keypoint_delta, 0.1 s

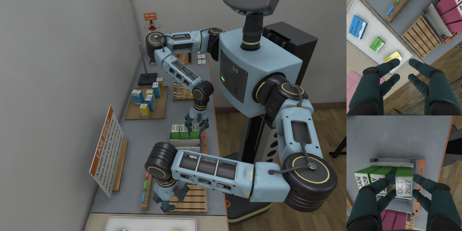R 21 738 661, -17 98 1, 98 17 -6, 30, tips 19 -23 130, 19 23 131, -19 23 131, -19 -24 131. L -77 639 277, 0 100 0, 75 0 66, 17, tips 19 16 131, 19 -16 131, -19 -17 131, -19 16 131. Base. Camera 1656, -8 70 71, 99 12 0

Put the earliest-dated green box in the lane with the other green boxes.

R499501500497499501505500500t500498500i500502500m500502500r500498500 L500500500503500503497500497t500500500i500500500m500501500r500499500 B500500500
